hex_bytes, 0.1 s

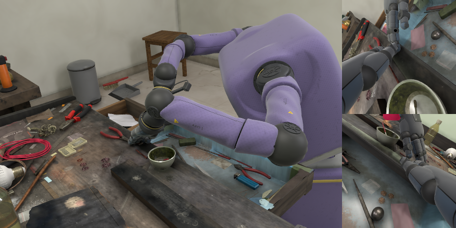R -61 539 906, 17 96 -23, -58 -9 -81, 26, tips 52 88 63, 26 130 84, 7 130 84. L -102 518 756, -7 98 -18, 54 -11 -83, 26, tips 52 -88 63, 26 -130 84, 7 -130 84. Camera 525, -4 46 89, 100 8 0

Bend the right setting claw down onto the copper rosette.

800800800800800800DEB80080080080080080080080080081480D81D7F4800805D8D800800800800800800800800800
